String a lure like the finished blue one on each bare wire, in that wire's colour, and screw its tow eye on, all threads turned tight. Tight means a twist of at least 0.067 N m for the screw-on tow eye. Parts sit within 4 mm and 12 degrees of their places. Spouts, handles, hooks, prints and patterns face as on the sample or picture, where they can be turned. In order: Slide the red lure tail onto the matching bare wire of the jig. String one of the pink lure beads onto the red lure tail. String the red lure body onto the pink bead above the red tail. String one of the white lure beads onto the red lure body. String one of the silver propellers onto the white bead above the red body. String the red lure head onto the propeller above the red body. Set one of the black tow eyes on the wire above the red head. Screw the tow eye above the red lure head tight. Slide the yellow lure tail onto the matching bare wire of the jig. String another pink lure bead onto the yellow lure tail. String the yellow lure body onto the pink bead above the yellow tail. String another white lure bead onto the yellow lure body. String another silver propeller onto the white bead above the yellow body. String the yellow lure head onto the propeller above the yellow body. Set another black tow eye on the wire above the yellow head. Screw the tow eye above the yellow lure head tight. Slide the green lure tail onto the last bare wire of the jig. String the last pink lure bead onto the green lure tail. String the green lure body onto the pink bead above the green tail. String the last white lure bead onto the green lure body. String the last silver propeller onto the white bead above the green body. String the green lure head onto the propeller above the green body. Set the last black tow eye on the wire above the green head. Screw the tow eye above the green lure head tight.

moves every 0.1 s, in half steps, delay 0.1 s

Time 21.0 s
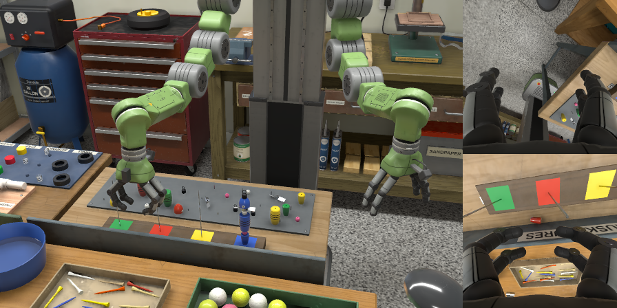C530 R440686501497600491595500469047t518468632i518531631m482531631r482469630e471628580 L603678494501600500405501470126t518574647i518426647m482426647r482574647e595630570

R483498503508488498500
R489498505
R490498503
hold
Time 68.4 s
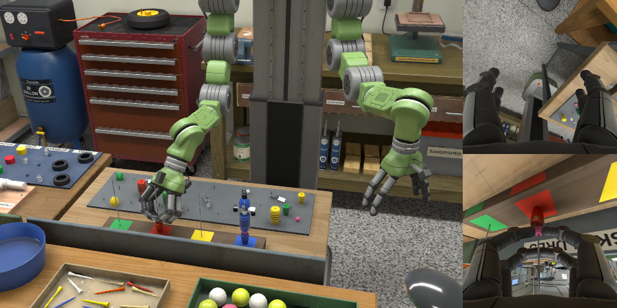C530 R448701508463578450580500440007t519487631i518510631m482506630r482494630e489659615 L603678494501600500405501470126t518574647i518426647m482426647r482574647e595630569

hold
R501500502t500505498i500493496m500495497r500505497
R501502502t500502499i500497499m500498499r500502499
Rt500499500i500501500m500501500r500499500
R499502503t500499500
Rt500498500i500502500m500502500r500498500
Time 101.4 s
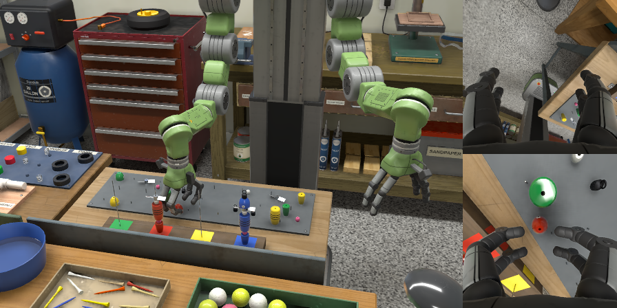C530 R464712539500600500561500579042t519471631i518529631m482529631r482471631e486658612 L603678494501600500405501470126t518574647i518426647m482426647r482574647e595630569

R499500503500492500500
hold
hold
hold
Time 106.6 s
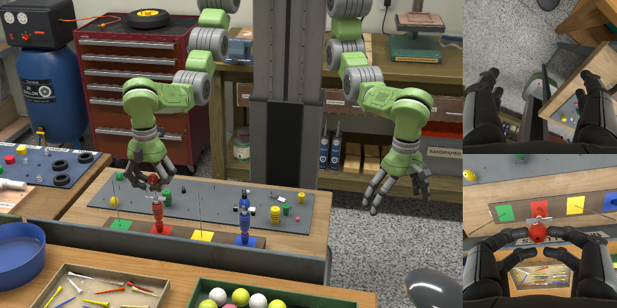C530 R449673508500600500595500469024t518478631i518518632m482512630r482488630e474633578 L603678494501600500405501470126t518574647i518426647m482426647r482574647e595630570

Rt500504498i499494497m500498499r500501499
R500498504i499494497
Ri499494497r500501499
Ri499495498
R500500504i499495498
R502502503i499495498
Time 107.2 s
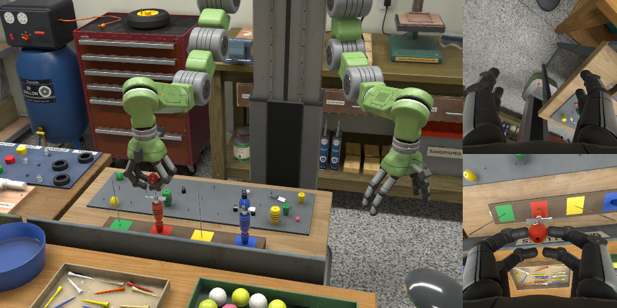C530 R449673508500600500595500469023t518478631i518517631m482511629r482489629e474633578 L603678494501600500405501470126t518574647i518426647m482426647r482574647e595630570

R503508505t501503499i499494498
R502514503i498494497
R502524503499502498500i498494497
R499528503500504500500i499494497
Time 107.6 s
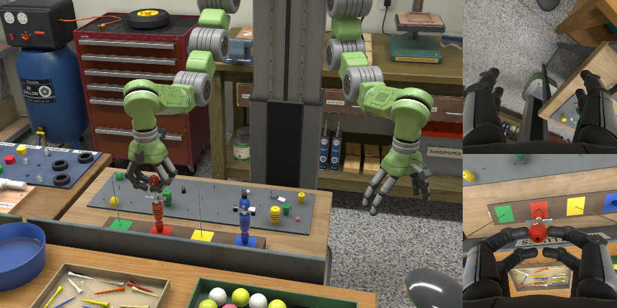C530 R450675508500600500595500469023t519478631i518517631m482511629r482489629e474634579 L603678494501600500405501470126t518574647i518426647m482426647r482574647e595630570

R499528503500506500500i499495498
R499524503i499495498
R500518504498504501500i499495498
Ri499495498
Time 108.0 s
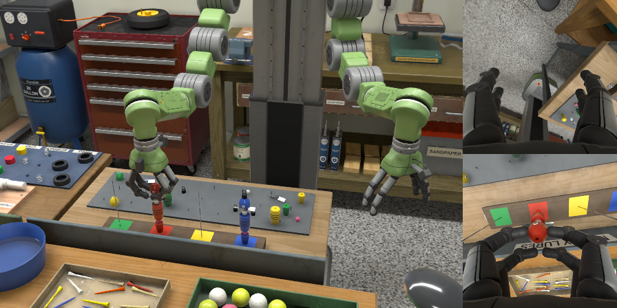C530 R450681508500600500594500466023t519478631i518517631m482511629r482489629e474636579 L603678494501600500405501470126t518574647i518426647m482426647r482574647e595630570

Ri499495498
Ri499495498
Ri499495498
Rt500502499i499497499
R500500504t500499500i500499500
Ri500501500m500501500r500499500
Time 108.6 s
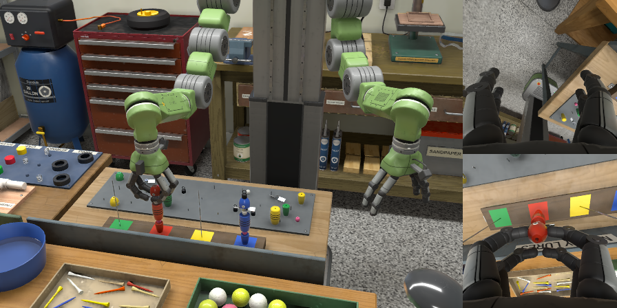C530 R450682508500600500594500465023t519478631i518517631m482511629r482489629e474637580 L603678494501600500405501470126t518574647i518426647m482426647r482574647e595630570

R499502503t500498500i500502500m500502500r500498500
Rt500498500i500503500m500503500r500497500
R499500503t500497500i500503500m500504500r500496500
R500490504t500494500i500508500m500512501r500488501
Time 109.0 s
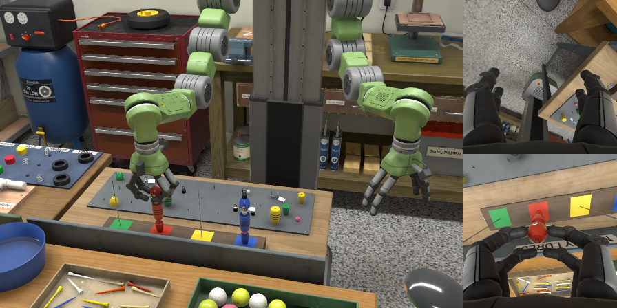C530 R450683508500600500594500465028t519476631i518519631m482512629r482487629e474637580 L603678494501600500405501470126t518574647i518426647m482426647r482574647e595630570

R503474505t500497499i500506499m500512501r500488501
R511454510500492500500t500500499m500510501
R523442519500476500500
R541448533500464500500
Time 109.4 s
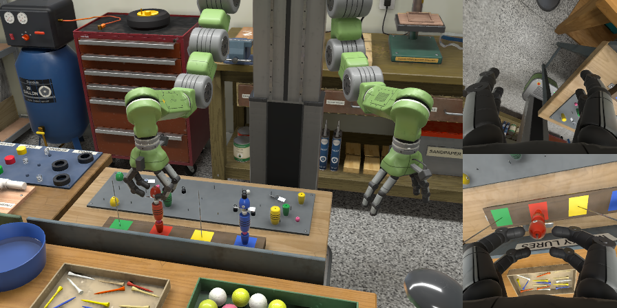C530 R450678509500600500594500466038t519472631i518526631m482524630r482476630e475636580 L603678494501600500405501470126t518574647i518426647m482426647r482574647e595630570

R561466550502456499500
R577498558502448499500
R591528562502442499500
R598556558502438499500
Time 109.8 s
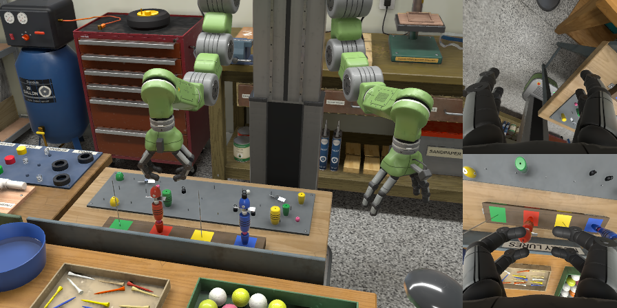C530 R461672517499600499600500496037t519473630i518526631m482526630r482474630e481638587 L603678494501600500405501470126t518574647i518426647m482426647r482574647e595630570

R596572550502434499500
R590584544502434499500
R588590540502434499500
R586590537502436499500
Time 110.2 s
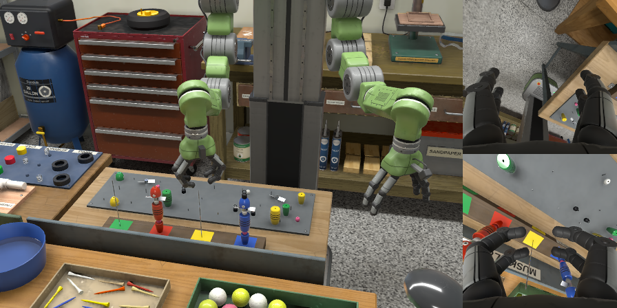C530 R481685527500600500591500540037t519473630i518526631m482526630r482474630e490648600 L603678494501600500405501470126t518574647i518426647m482426647r482574647e595630569

R582586539500438500500
R574576537499444498500
R563566534499452498500
R549550527499464498500
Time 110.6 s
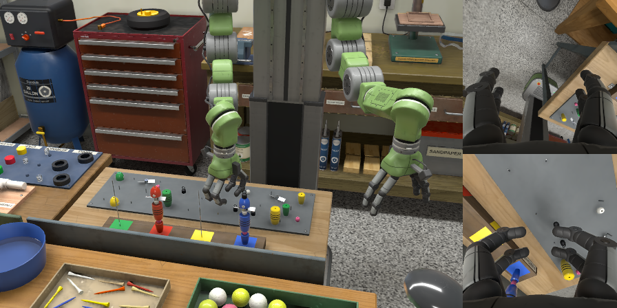C530 R498704535499600500565500576037t519473630i518526631m482526630r482474630e496656611 L603678494501600500405501470126t518574647i518426647m482426647r482574647e595630569

R533534520499476498500
R520520514499488498500
R512512509
hold
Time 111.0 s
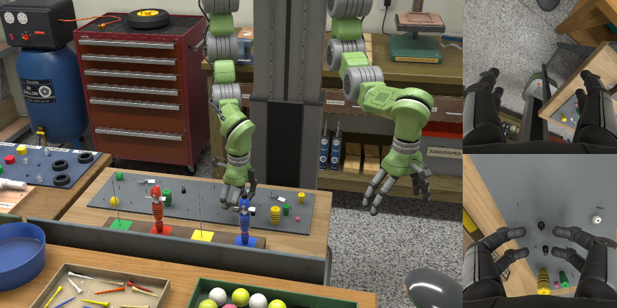C530 R506712539500600500549500587037t519473630i518526631m482526630r482474630e497659615 L603678494501600500405501470126t518574647i518426647m482426647r482574647e595630569

R500500504500500500500
hold
hold
hold
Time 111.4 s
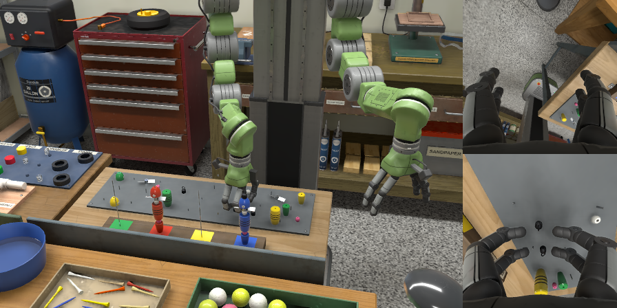C530 R507713539500600500549500587037t519473630i518526631m482526630r482474630e498659616 L603678494501600500405501470126t518574647i518426647m482426647r482574647e595630569

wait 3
R498500501
hold
R498500501
hold
hold
R499518503t499505500i500497500m500498500r500502500
R502536503t499507500i500495500m500495500r500504500
R502534503
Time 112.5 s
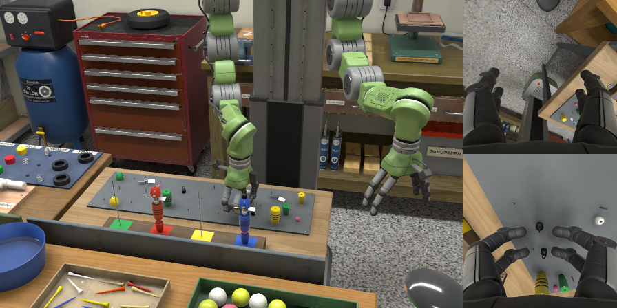C530 R507715539500600500549500587033t519476630i518525631m482525630r482475630e498659616 L603678494501600500405501470126t518574647i518426647m482426647r482574647e595630569

R500518500t500503500i500495500m500495500r500504500
R498508501i500495500m500496500r500504500
Rt500501500i500495500m500496500r500504500
Rt500502500i500495500m500496500r500504500
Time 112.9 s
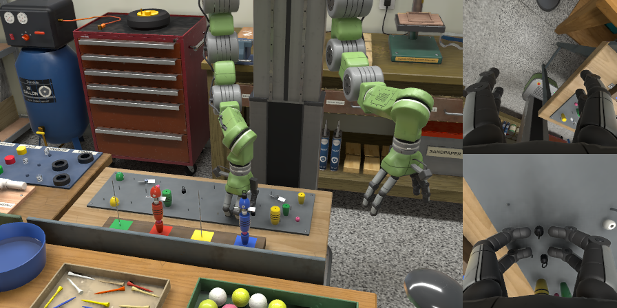C530 R507719539500600500549500587023t518480630i518519631m482519630r482480630e498660616 L603678494501600500405501470126t518574647i518426647m482426647r482574647e595630569

Rt500503500i500495500m500496500r500504500
Rt500504500i500495500m500496500r500504500
Rt500504500i500495500m500496500r500504500
Rt500504500i500495500m500496500r500504500
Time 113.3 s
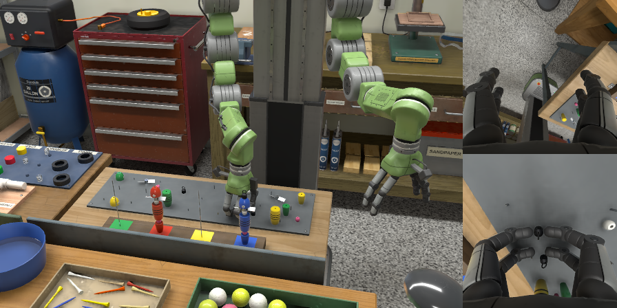C530 R507719539500600500549500587014t518484631i518513631m482515630r482485630e498660616 L603678494501600500405501470126t518574647i518426647m482426647r482574647e595630569

Rt500504500i500495500m500496500r500504500
Rt500499500i500500499m500496501r500504501
Rm500496501r500504501
Ri500501499m500495500r500505500
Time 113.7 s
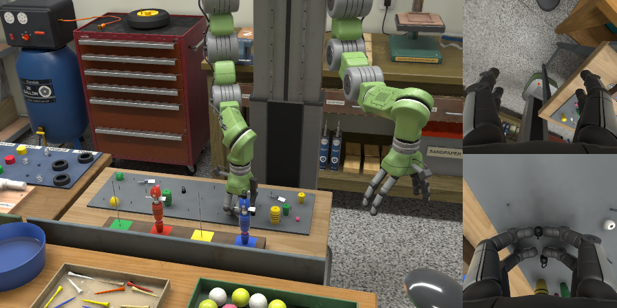C530 R507719539500600500549500587010t518485631i518511631m482510631r482489631e498660616 L603678494501600500405501470126t518574647i518426647m482426647r482574647e595630569

Rm500495500r500505500
Rt500502500m500498500r500503500
R499496503t500504499i500496499m500497498r500503498
R497484502t500506498i500493497m500494496r500506496
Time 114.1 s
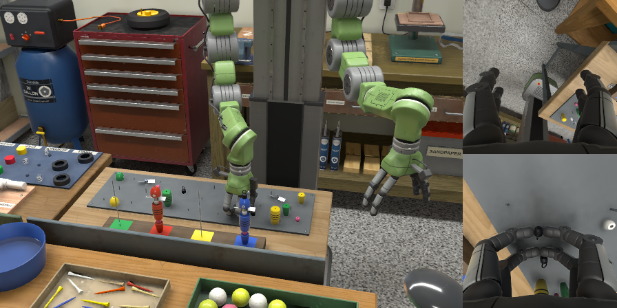C530 R507719539500600500549500587011t518485631i518512630m482507631r482493631e498660616 L603678494501600500405501470126t518574647i518426647m482426647r482574647e595630569

R492466502500496500500t500507497i500491496m500492495r500508495
R480442502500478500500
R467422504500458500500t500506497i500491496m500492496
R451406504500442500500
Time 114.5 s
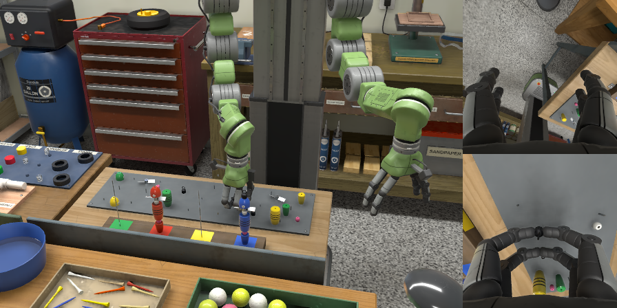C530 R505711539500600500540500592007t518487630i518511630m482506630r482494630e497659616 L603678494501600500405501470126t518574647i518426647m482426647r482574647e595630569

R439398504500430500500
R429398503500426500500
R424400502503424501500
R417404494503424501500
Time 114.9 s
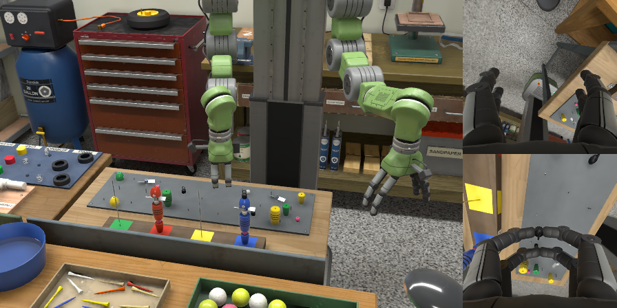C530 R492690540501600499492501600007t518487630i518511630m482505630r482494630e494653614 L603678494501600500405501470126t518574647i518426647m482426647r482574647e595630569

R412412486501424502500
R406424473501424502500
R403438460501424502500
R405462443500426500500
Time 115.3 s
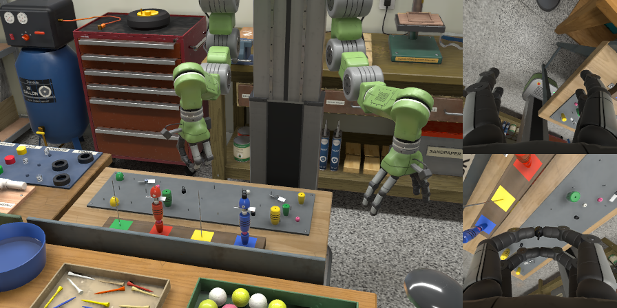C530 R474673535500600501442500582007t518487630i518511630m482505630r482494630e489638608 L603678494501600500405501470126t518574647i518426647m482426647r482574647e595630569

R413484434498430501500
R426500435498440501500
R441508445498450501500
R458512462498468501500
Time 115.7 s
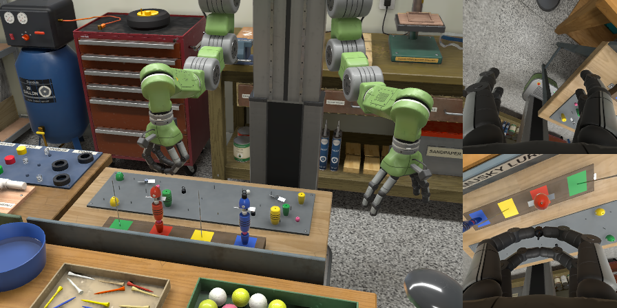C530 R457671522501600501412500547007t518487630i518511630m482505630r482494630e480628594 L603678493501600500405501470126t518574647i518426647m482426647r482574647e595630569

R476514475497482502500
R488512488
R496508498
R498504501
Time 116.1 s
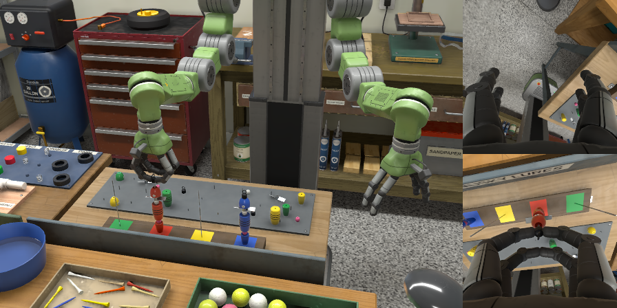C530 R452673517500600500407500536007t518487630i518511630m482505630r482494630e477627588 L603678494501600500405501470126t518574647i518426647m482426647r482574647e595630570

hold
R501500502
Re501460502
hold
